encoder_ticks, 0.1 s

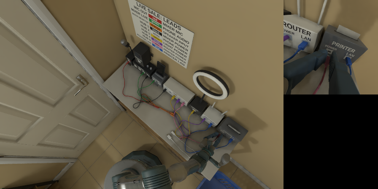R joints 48 28 120 140 44 15, 560 -418 903, 89 -31 -33, -29 -95 11, 11. Torso joints 20. Base. Camera 273 -177 2046, 27 28 -92, 45 -88 -14
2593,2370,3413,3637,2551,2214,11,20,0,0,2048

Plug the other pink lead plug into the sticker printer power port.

2593,2386,3388,3618,2557,2219,0,20,0,0,2048
